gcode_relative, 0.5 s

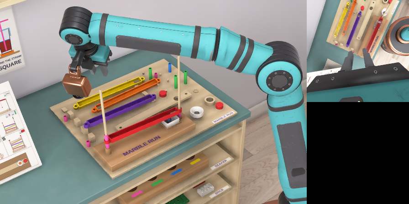R 589 397 332, 21 -34 -92, -85 -52 0, 29. Camera -530 1051 1209, 63 -48 -62, -63 -77 -4

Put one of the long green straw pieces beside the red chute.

G91 G1 X25.2 Y-112.1 Z-0.2 A-0.2 B-0.2 C-0.5 S29.2
